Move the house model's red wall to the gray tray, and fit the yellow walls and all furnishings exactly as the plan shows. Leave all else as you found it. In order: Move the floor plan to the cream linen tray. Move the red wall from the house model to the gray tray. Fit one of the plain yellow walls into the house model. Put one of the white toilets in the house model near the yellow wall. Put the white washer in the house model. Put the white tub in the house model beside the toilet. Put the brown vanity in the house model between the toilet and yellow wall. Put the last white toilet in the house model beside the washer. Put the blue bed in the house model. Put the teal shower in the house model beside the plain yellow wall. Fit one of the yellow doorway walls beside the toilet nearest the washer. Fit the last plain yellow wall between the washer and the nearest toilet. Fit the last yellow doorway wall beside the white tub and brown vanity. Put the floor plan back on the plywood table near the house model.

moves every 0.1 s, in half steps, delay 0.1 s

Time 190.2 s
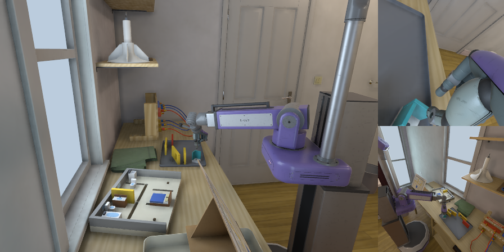C518 R518645592500600500546500589005t515531622i515564622m506537587r491532578l482532570e530590554

R500552500500500502500
R500540500
R502522500
hold
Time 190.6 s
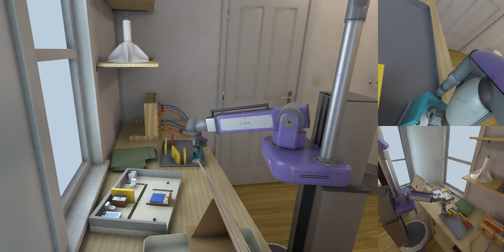C518 R517653592500600500546500589005t515531622i515564622m506537587r491532578l482532570e530597554

hold
R500498500
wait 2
Rt500503500i500498500
Rt500506500i501495499
Rt500506500
Rt500505500
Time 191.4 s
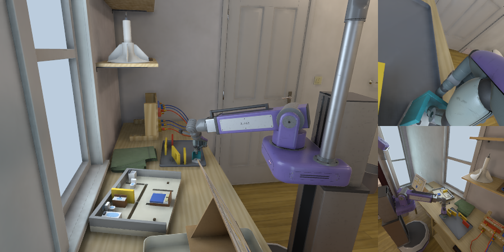C518 R517653592499600500546500589000t515535622i516560622m506537587r491532578l482532570e530597554

Rt500504500i499503501
Rt500504500i499504501
Rt500504500
Rt500505500i500499500
